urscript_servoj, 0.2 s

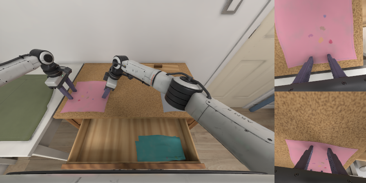R joints 72 -16 -78 33 -91 63 -48, 539 205 818, 0 50 -86, -100 0 0, 50. L joints 74 54 -81 70 82 -83 -73, 534 416 814, 0 0 -100, -100 -1 0, 51. Torso joints 335. Base. Head 0 50. Camera 145 -1 1300, 64 0 -77, 0 -100 0
servoj([1.2620, -0.2870, -1.3557, 0.5702, -1.5947, 1.1049, -0.8386]) # right
rq_move(155) # right
servoj([1.2958, 0.9343, -1.4135, 1.2180, 1.4379, -1.4536, -1.2780]) # left
rq_move(154) # left
set_torso([0.335])
set_base([0.000, 0.000, 0.0000])
set_head([-0.0008, 0.8743])

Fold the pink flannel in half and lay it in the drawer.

servoj([1.2582, -0.3034, -1.3543, 0.5352, -1.5913, 1.1053, -0.8583]) # right
servoj([1.2895, 0.9288, -1.4153, 1.2063, 1.4400, -1.4473, -1.2824]) # left
rq_move(158) # left
set_head([0.0020, 0.8734])
